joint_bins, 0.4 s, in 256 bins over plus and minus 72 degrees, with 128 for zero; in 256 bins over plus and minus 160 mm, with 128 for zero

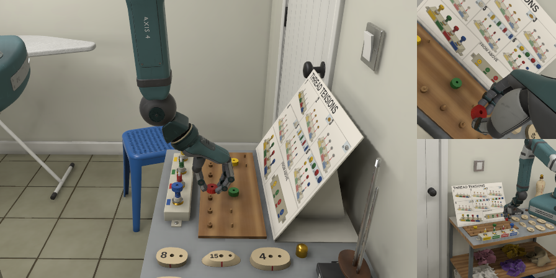R joints 12 59 118 -35 0, 532 -88 85, 1 0 -100, 98 -21 1, 18, tips 15 28 124, 22 62 126, 4 59 125. Torso joints 819. Camera 329 -836 615, 22 86 -46, 97 -25 0

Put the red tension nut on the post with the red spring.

114 120 147 117 129 7 128 129 127 127 127 127 128 128 128 128
